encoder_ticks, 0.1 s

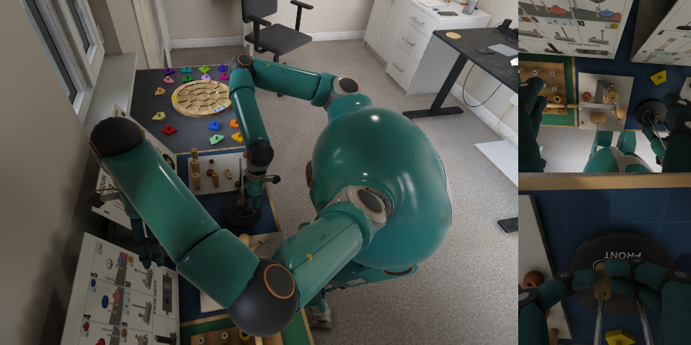R joints 128 33 -93 123 85 -76 5, 347 28 26, 13 -2 -99, -37 93 -7, 9, tips 0 -16 130, 12 7 129, -12 14 131. L joints 144 87 -89 93 -66 105 -31, 499 322 289, 0 0 -100, 36 -93 0, 126, tips 0 75 145, 12 -74 147, -12 -74 147. Torso joints 354. Base. Camera 258 621 822, 7 -68 -73, -99 -14 4
3505,2425,993,3444,3018,1186,2109,9,0,-16,130,12,7,129,-12,14,131,3686,3033,1030,3102,1294,3246,1698,126,0,75,145,12,-74,147,-12,-74,147,354,0,0,2048

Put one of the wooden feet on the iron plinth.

3506,2426,993,3444,3018,1186,2109,0,0,-13,128,12,9,130,-12,8,129,3686,3033,1030,3102,1294,3246,1698,126,0,75,145,12,-74,147,-12,-74,147,354,0,0,2048
